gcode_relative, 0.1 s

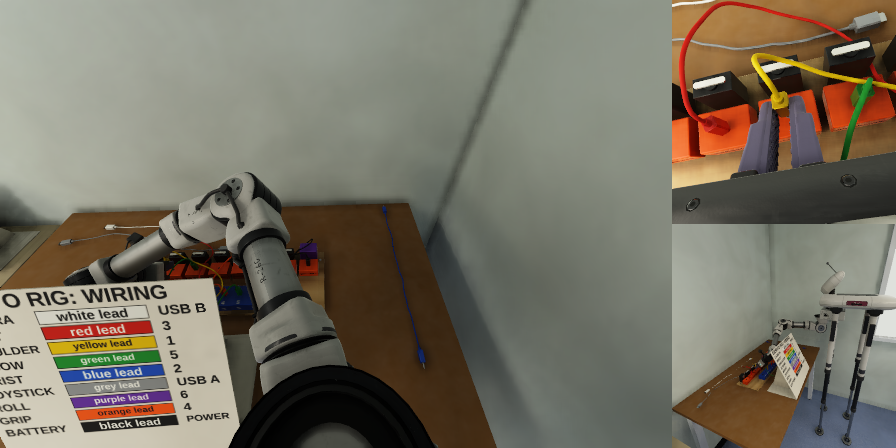R 684 457 881, 70 0 -71, -1 -100 0, 11. Base. Camera 250 -3 1482, 69 -3 -72, -4 -100 0

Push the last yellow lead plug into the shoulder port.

G91 G1 X0.1 Y-0.1 Z-2.6 A0.0 B0.0 C0.0 S0.0
